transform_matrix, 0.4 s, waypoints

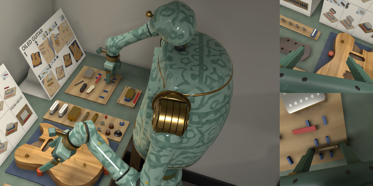R 318 -524 14, 0 0 -100, -21 -98 0, 68. L 446 181 156, 65 0 -76, 0 -100 -1, 110. Base. Camera 125 1158 1341, 1 -77 -64, -99 -11 11
right matrix: 0.977 -0.215 0.003 0.318 -0.215 -0.977 -0.003 -0.524 0.003 0.002 -1.000 0.014; gripper: 0.068
left matrix: 0.759 -0.003 0.652 0.446 -0.007 -1.000 0.004 0.181 0.652 -0.007 -0.759 0.156; gripper: 0.110
base: 0.000 0.000 0.000

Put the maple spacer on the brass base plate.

right matrix: 0.977 -0.214 0.003 0.318 -0.214 -0.977 -0.002 -0.524 0.003 0.002 -1.000 0.014; gripper: 0.028
left matrix: 0.762 -0.002 0.647 0.446 -0.002 -1.000 0.000 0.181 0.647 -0.001 -0.762 0.156
base: 0.000 0.000 0.001
